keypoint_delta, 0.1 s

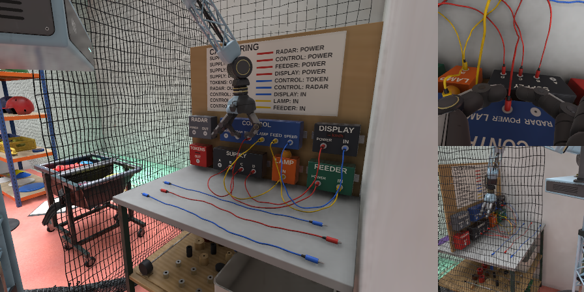R 100 178 962, 8 99 8, -87 3 49, 14, tips 0 -19 158, 30 125 157, 0 18 160, -30 124 158. Base. Camera 390, 0 22 98, 100 0 0

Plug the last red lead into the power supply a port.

R482477469500499500509500498t500500500i500500500m500500500r500502499 B500500500
